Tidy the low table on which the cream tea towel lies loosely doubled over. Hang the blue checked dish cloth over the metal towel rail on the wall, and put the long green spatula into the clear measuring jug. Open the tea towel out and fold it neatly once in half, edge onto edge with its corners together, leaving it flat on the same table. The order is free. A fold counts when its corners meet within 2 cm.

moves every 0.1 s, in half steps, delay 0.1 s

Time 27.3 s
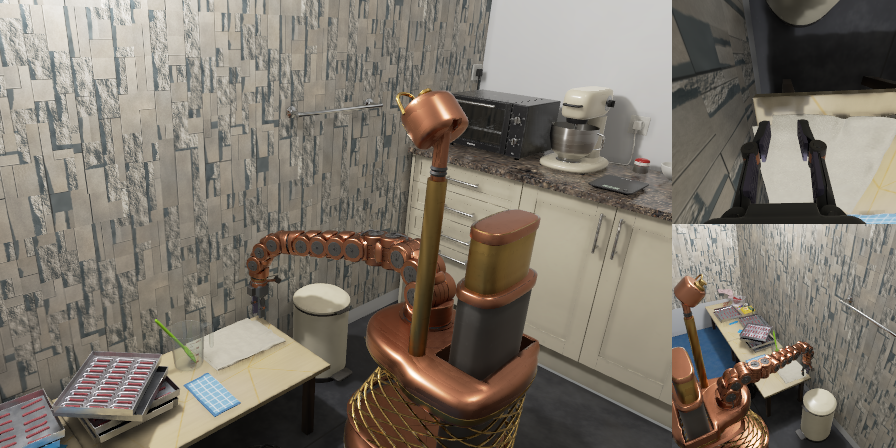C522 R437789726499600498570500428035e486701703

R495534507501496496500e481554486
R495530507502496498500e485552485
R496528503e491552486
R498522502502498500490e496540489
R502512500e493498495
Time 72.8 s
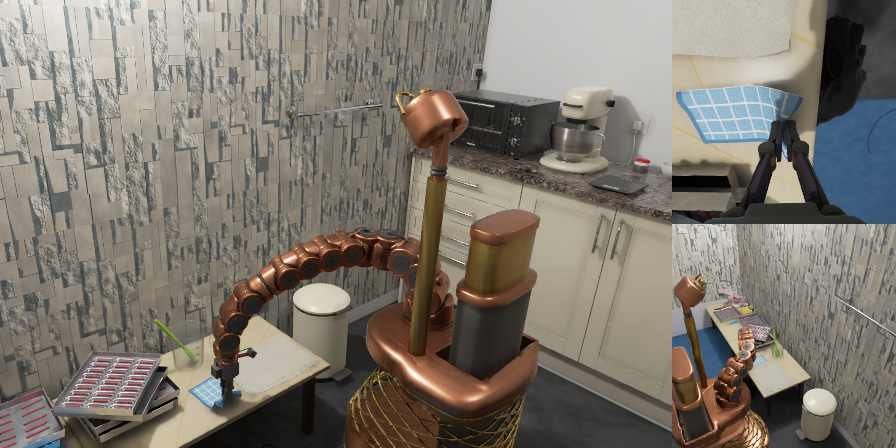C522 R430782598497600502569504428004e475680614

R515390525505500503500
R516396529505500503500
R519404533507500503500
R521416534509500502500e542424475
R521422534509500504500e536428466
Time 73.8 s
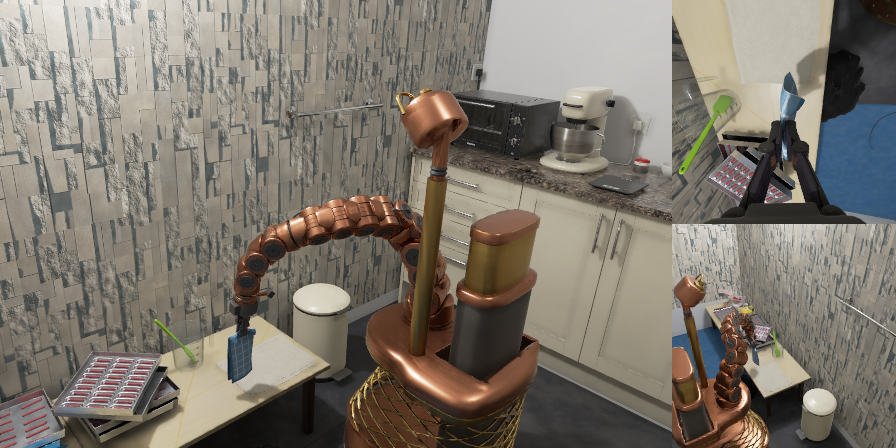C522 R441736619485598515567521429004e499639603

R538414568517500513500
R538416568517500513500
R536414568517500511500
R539416570517500511500
R536416568517500511500
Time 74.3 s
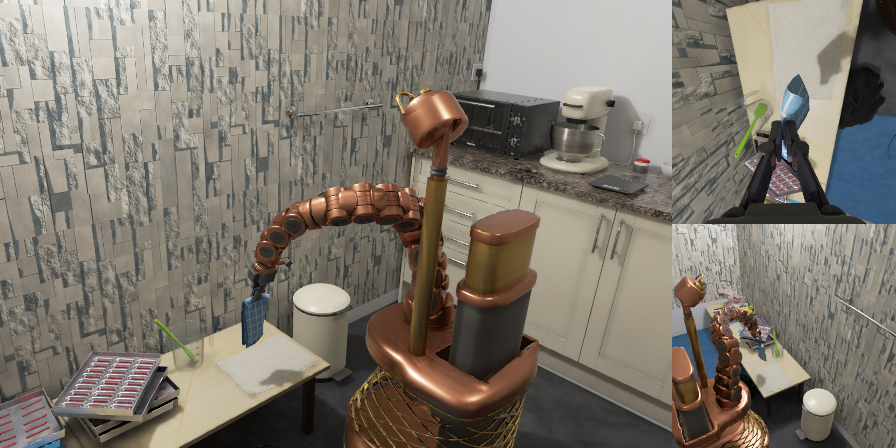C522 R451714637473593527564538433004e514624600

R537416570517502513500
R536416568517500513500
R538414568517500513500
R536416568517502513500
R534414568517502513500
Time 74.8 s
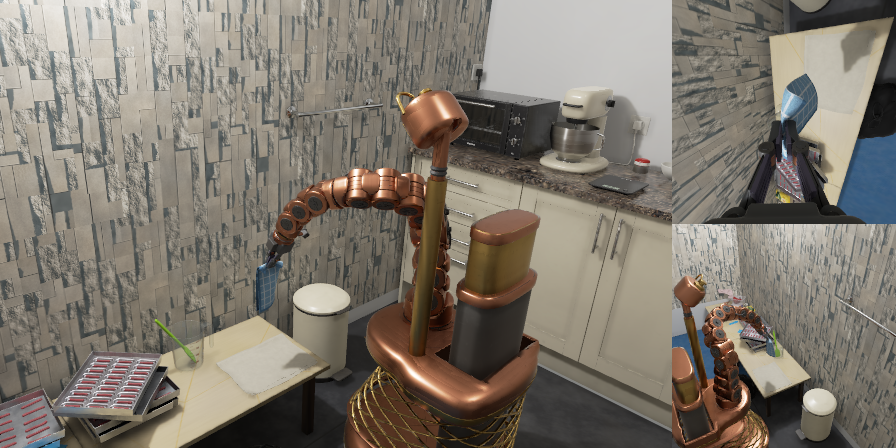C522 R460692656462585538559553439004e529611603

R535416570517500511500
R535414570515500513500
R533414571515500513500
R531414571517502513500e544472513
R531414571517502513500e541474512
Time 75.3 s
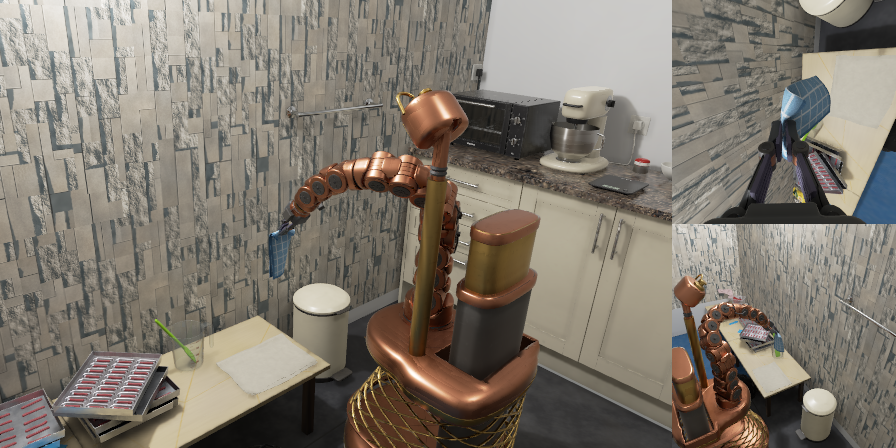C522 R468670674453575548552567446004e542601609

R531416571517500513500e541472520
R531416571517500513500e542470526
R531414571515502515500e543470528
R529412572515502515500e539472529
R527414574517500515500
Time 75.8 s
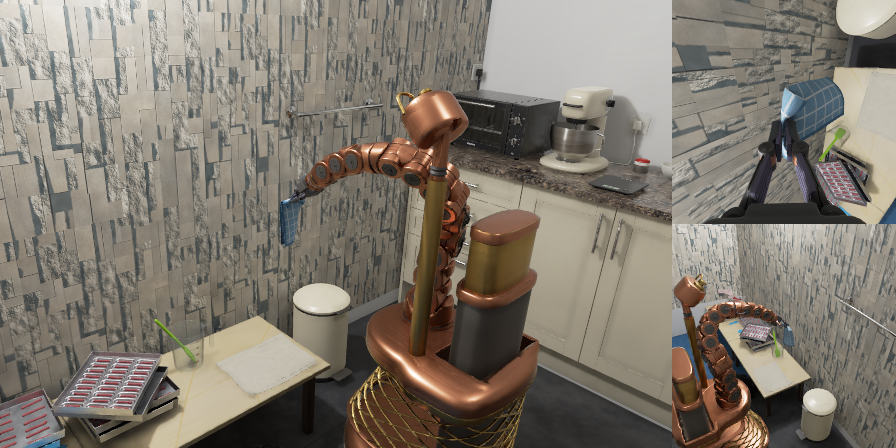C522 R476647693445562556542579455004e553592617

R525412572517500513500
R525412572517500513500
R525412572517502515500
R527412574517502515500
R525412572517500515500
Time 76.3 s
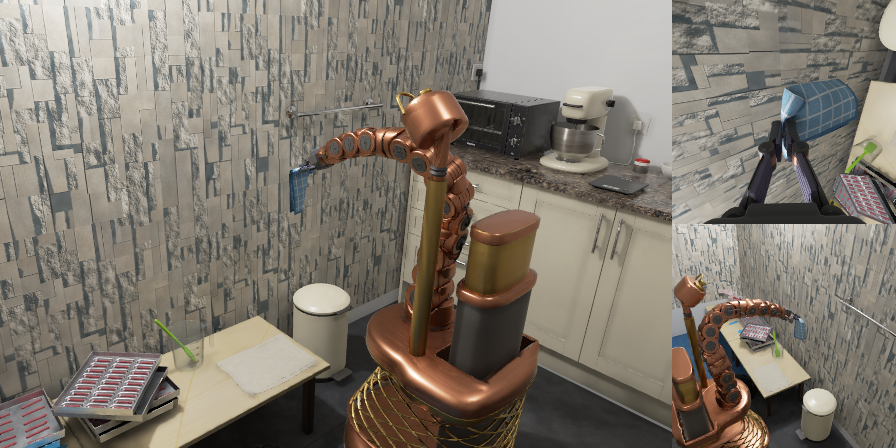C522 R483625713439547564533588466004e562585629

R525412572515500515500
R523412573515502515500
R522412575517502515500
R522416575517500515500
R522414575517500515500
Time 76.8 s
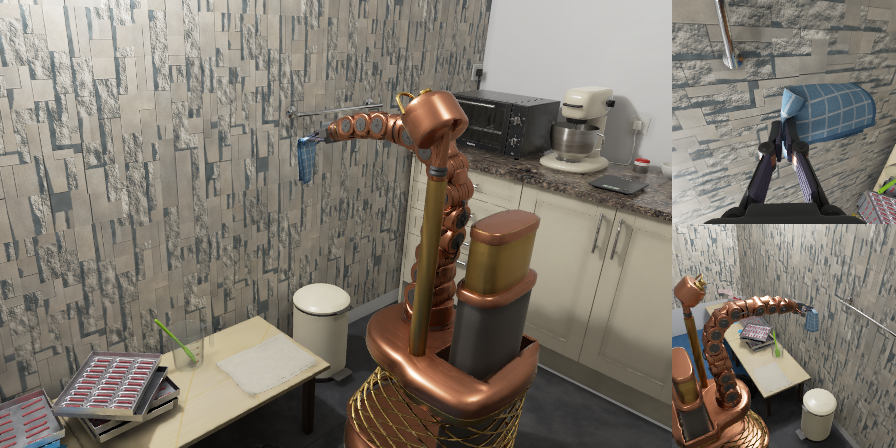C522 R488602732434531568521595478004e570581644

R519412574517500515500
R520412576517502515500
R522410575515502515500
R518414576515500515500
R517410574518500517500
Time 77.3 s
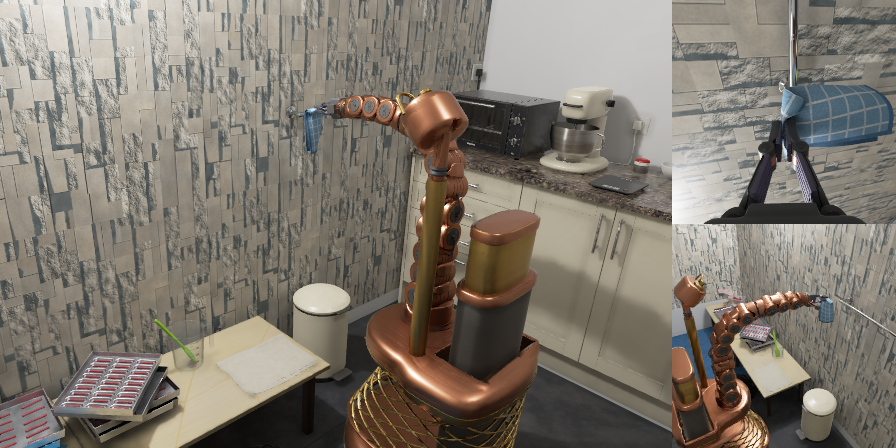C522 R493580751431514571509599490004e574579661

R519412574518502517500
R519416574515502515500
R519414574517500515500
R519418574517500515500
R518424570515502515500e470518563
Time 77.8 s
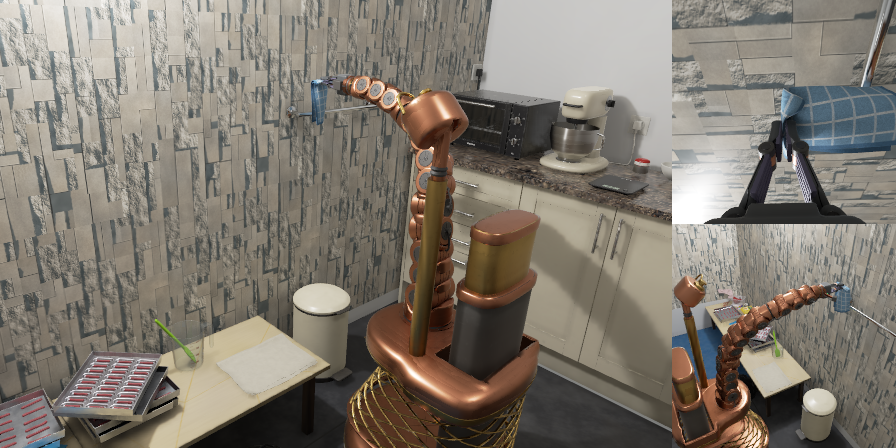C522 R497557771430495571497600503004e573583680

R515438554513502512500
R510454539510502508500
R504476522
R499490506503500504500
hold
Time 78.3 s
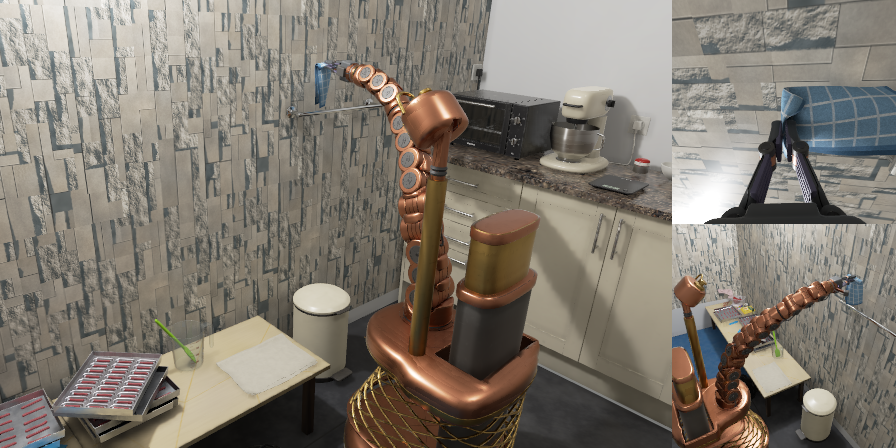C522 R499547779431487571491599509004e566586688

R502500500
hold
hold
hold
hold
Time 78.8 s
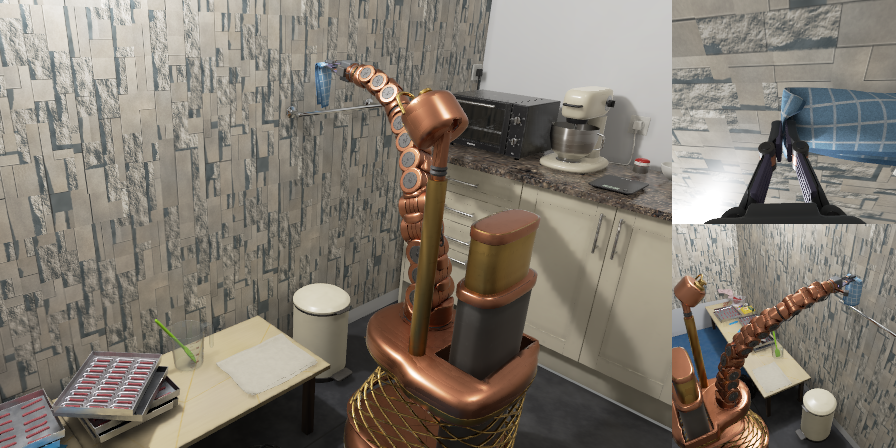C522 R499547779431487571491599510004e566586688

hold
hold
hold
hold
hold
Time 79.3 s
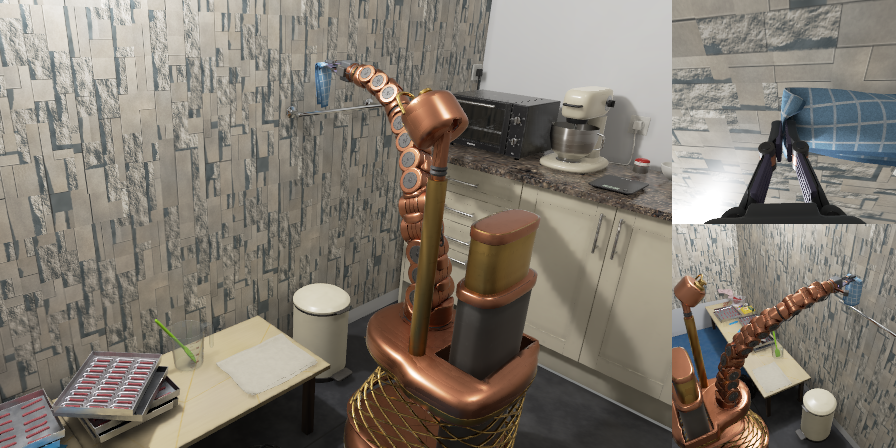C522 R499547779431487571491599510004e566586688

hold
hold
hold
hold
hold
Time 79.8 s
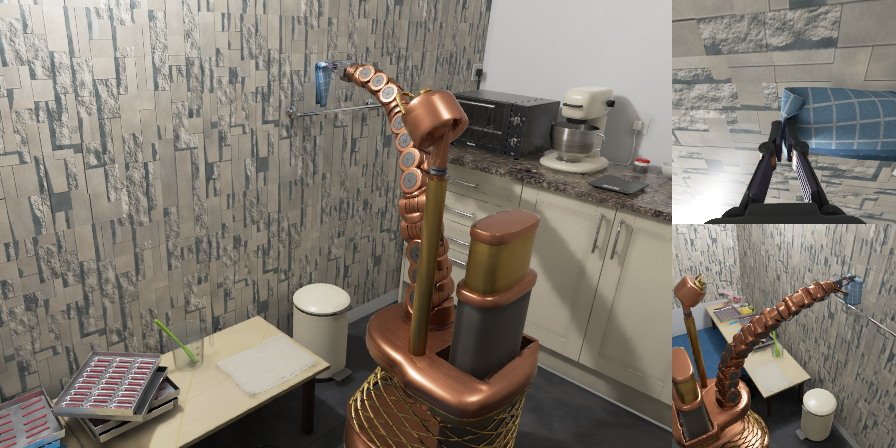C522 R499547779431487571491599510004e566586688

hold
hold
hold
hold
hold
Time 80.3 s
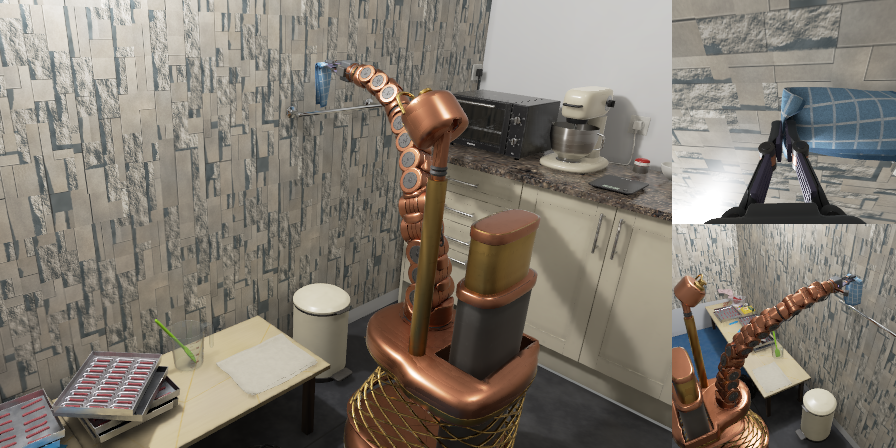C522 R499547779431487571491599510004e566586688

R485502515502500502500
R470504533505500503500
R458508545505502505500
R458510545506502507500e441542549
R460532543502500502500e457536541
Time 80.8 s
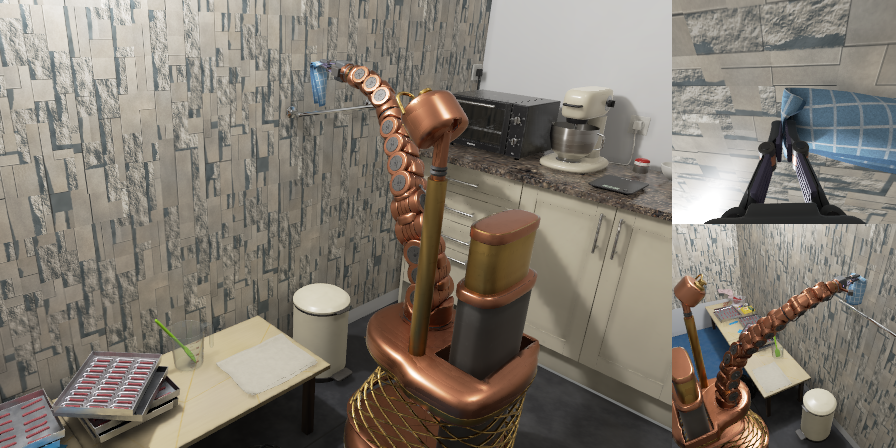C522 R492548787432483571488599512004e555593697

R470550535498500498500e479526525
R483572518490500492500e504510497
R498584500485500487500e529492480
R512586487482500483500
R518584480480500482500
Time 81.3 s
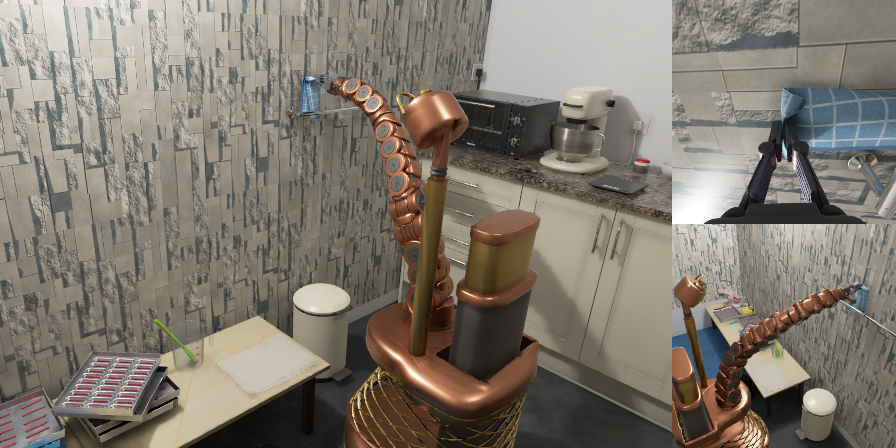C522 R488567791431494572496600504004e558594696

R534568465480500482500
R547552451482500481500
R554540444482498483500
R554536446483498485500
R541542459485500489500
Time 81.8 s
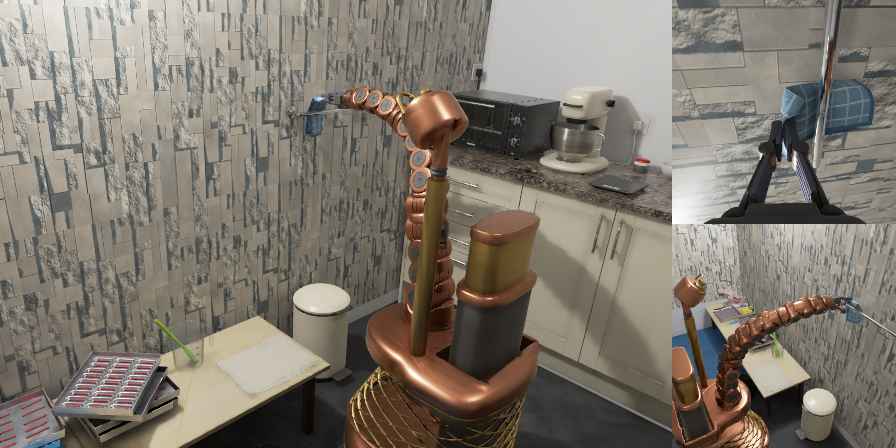C522 R500581778431514571510599490004e575586684

R527552474488500490500
R514564487490500490500
R509560494490500492500
R504556497492500491500
R502546500493500493500
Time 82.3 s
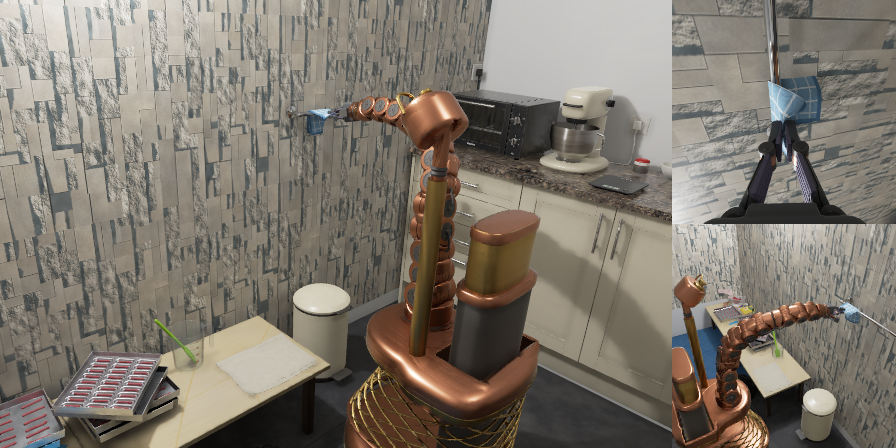C522 R504596774433525570518597482004e580587680

R502524498
R500508500
hold
hold
hold
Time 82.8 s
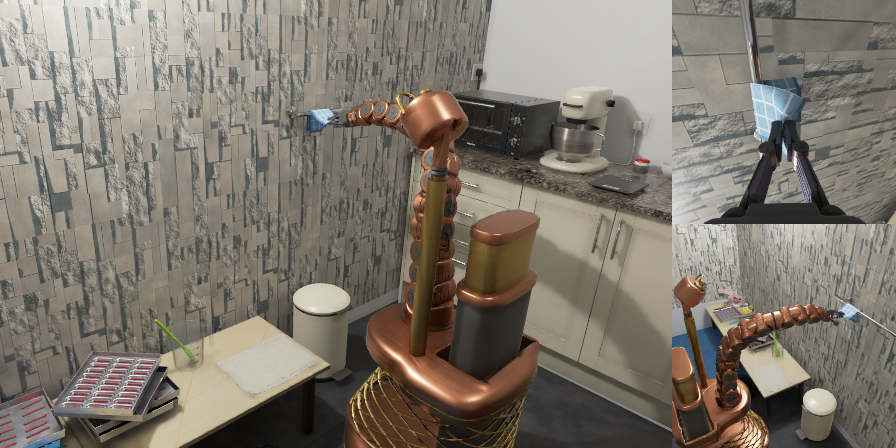C522 R505600774434528570519596480004e580587680

hold
hold
hold
hold
hold
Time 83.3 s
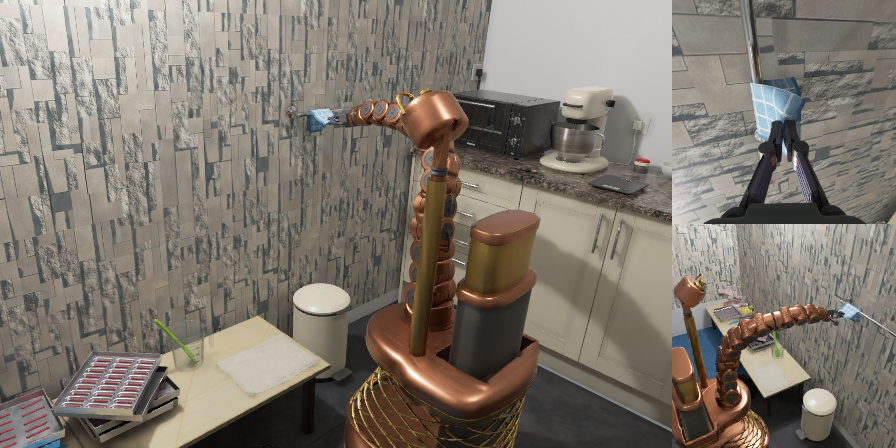C522 R505599774434528570519596480004e580587680

hold
hold
hold
hold
hold
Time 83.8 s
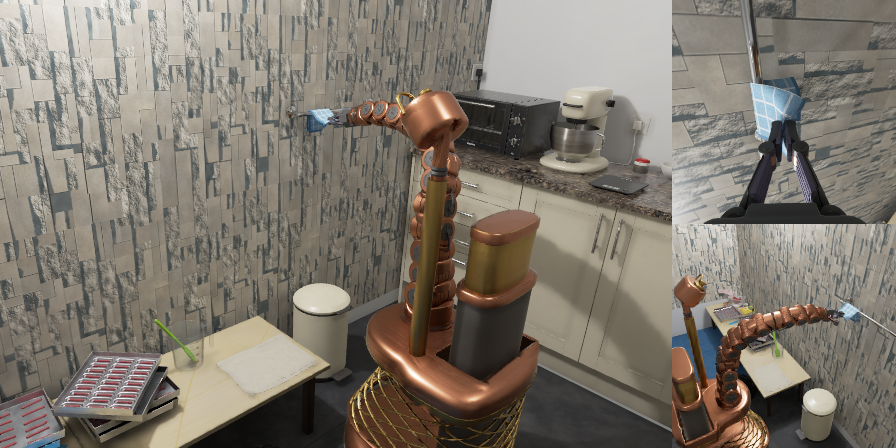C522 R505599774434528570519596480004e580587680

hold
hold
hold
hold
R500500500500500500540
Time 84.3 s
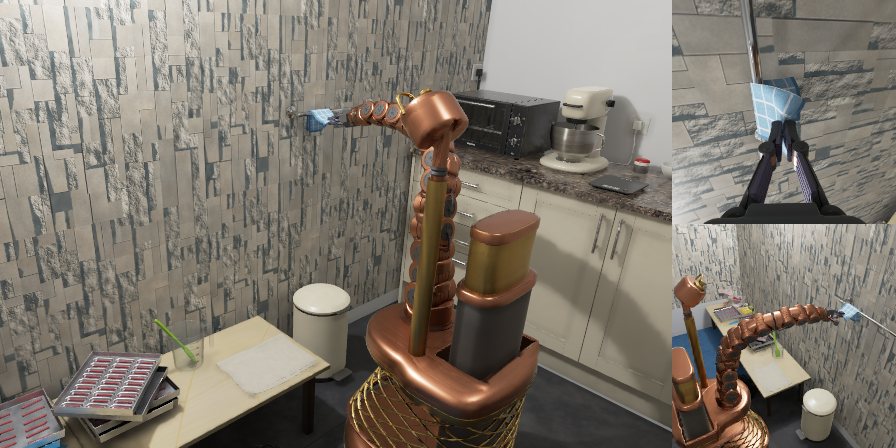C522 R505599774434527570519596480004e580587680

R500500500500500500540
R500500500500500500540
R500500500500500500540
hold
hold
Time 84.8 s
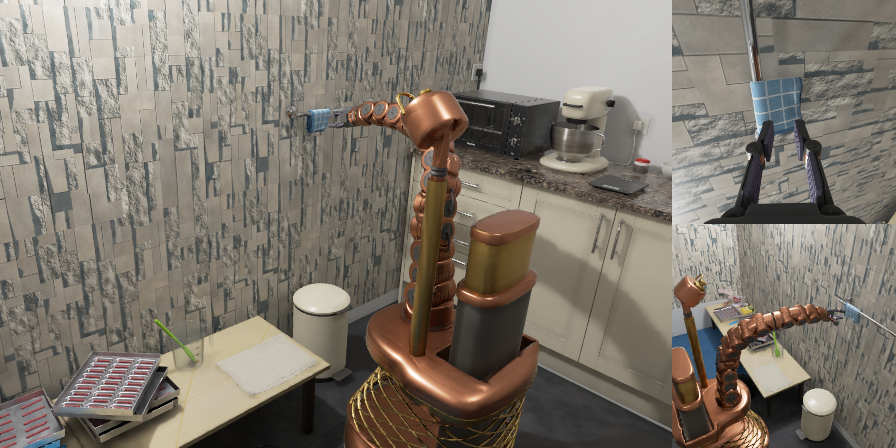C522 R505599774434527570519596480035e580587680

hold
hold
hold
hold
R507498493500500500508
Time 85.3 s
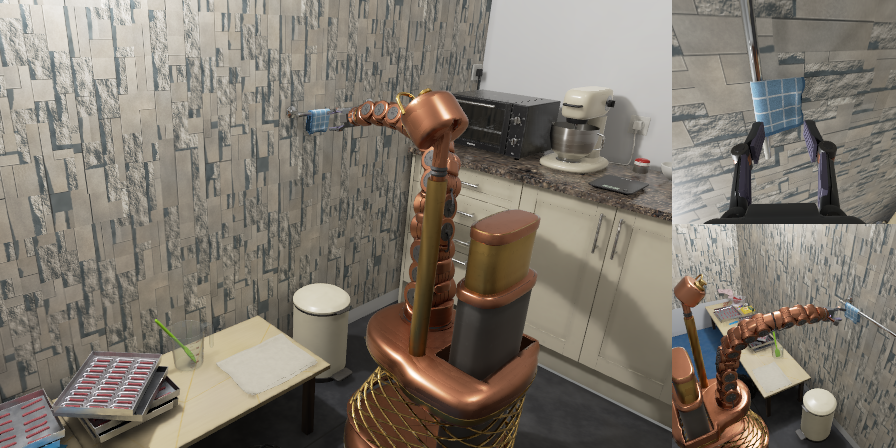C522 R505599774434527570519596480050e580587680

R520496478
R539494459500500500526
R553496442
R560490435500498498529
R558492437
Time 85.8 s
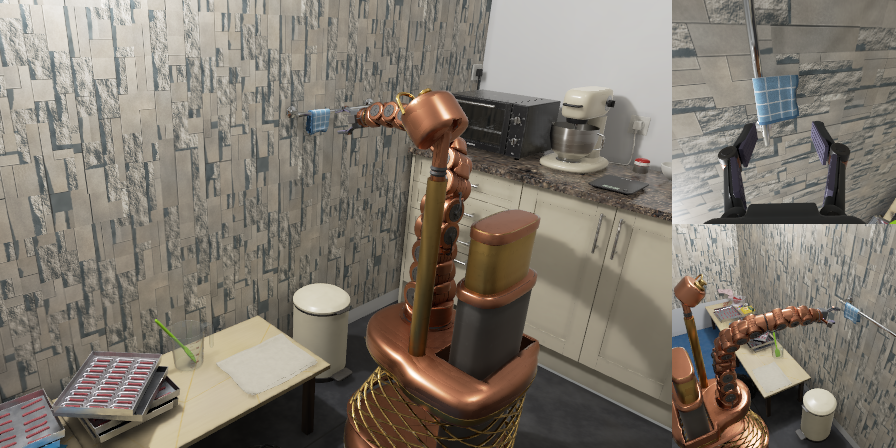C522 R515598763434527570519596481077e591585669

R546494448498500498519
R535494462
R520498478
hold
R502502500500498500500
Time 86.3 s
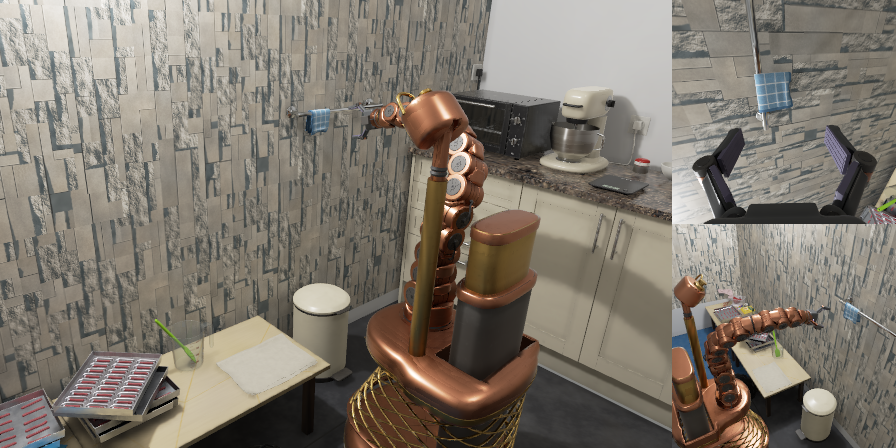C522 R524597754434528570519596480096e599584661

R500500500
hold
hold
hold
hold
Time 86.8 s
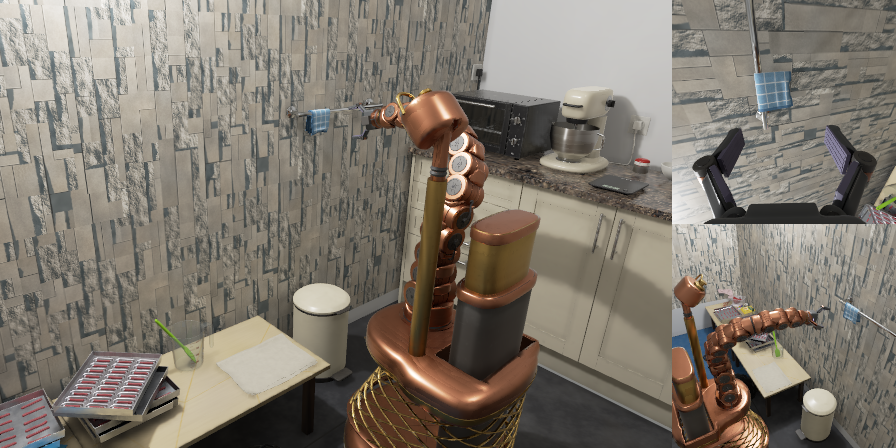C522 R524597754433527569519596480096e600584661

hold
hold
hold
hold
hold
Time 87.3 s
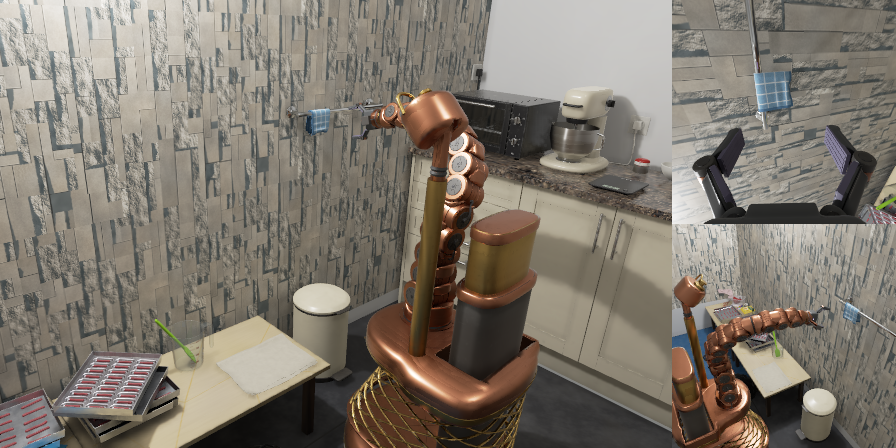C522 R524597754433527569519596480096e600584661

hold
hold
hold
hold
hold
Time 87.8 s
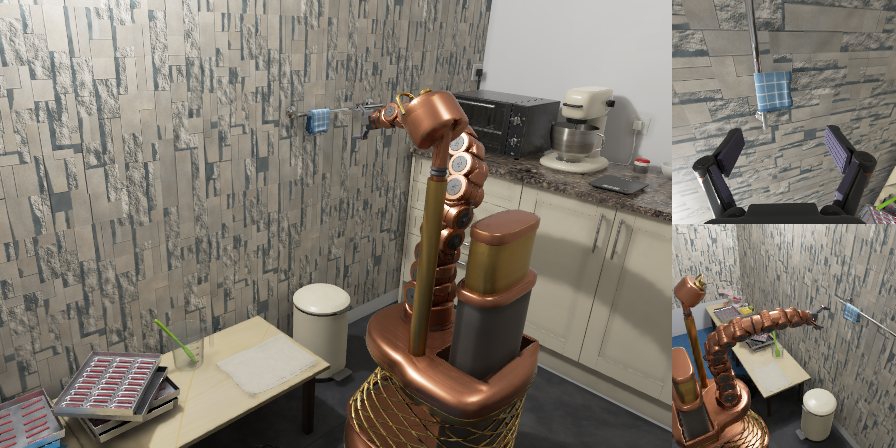C522 R524597754433527569519596480096e600584661

hold
hold
hold
hold
hold
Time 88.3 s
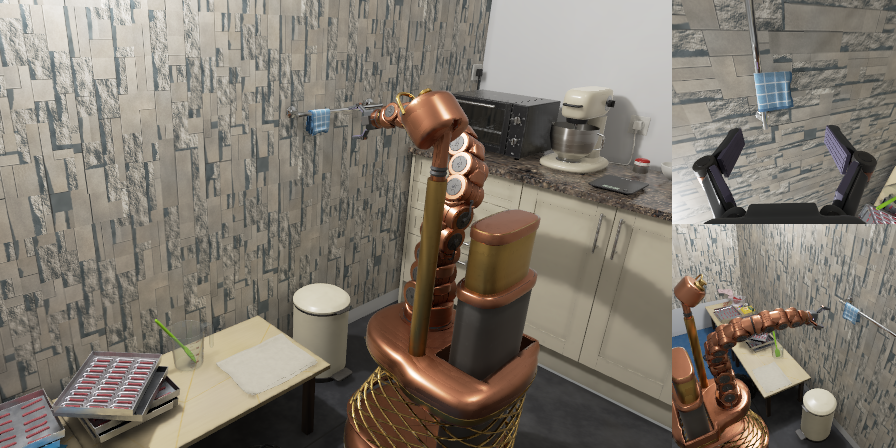C522 R524597754433527569519596480096e600584661

hold
hold
hold
hold
hold
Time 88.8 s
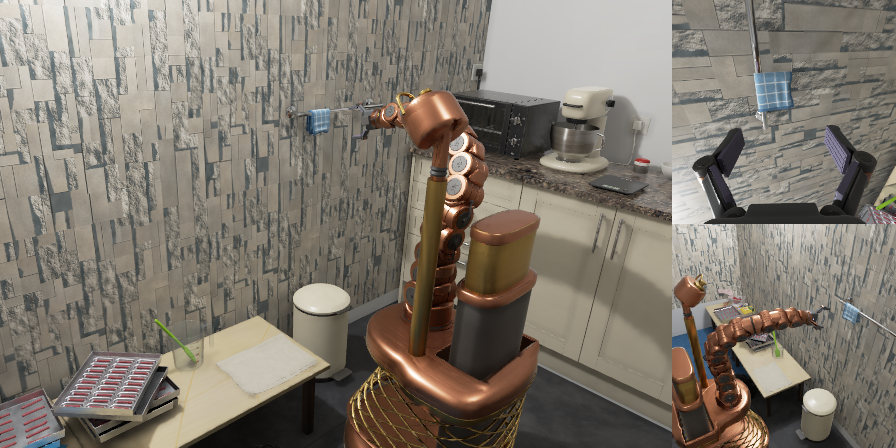C522 R524597754433527569519596480096e600584661

hold
hold
hold
hold
hold
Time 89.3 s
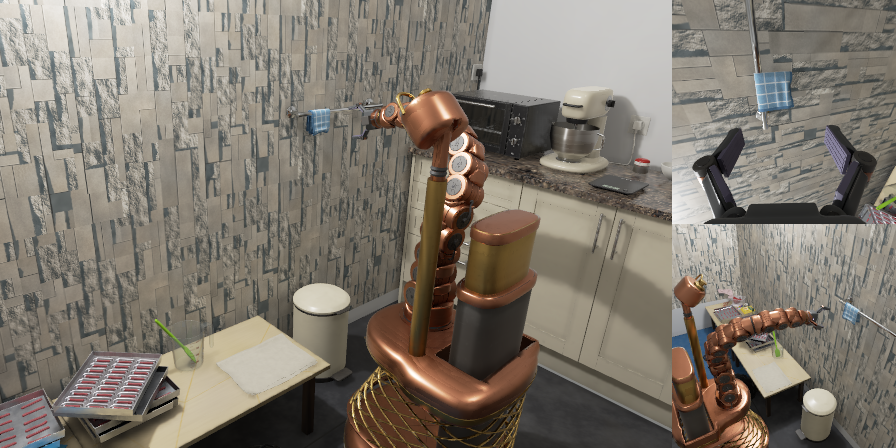C522 R524597754433527569519596480096e600584661

done
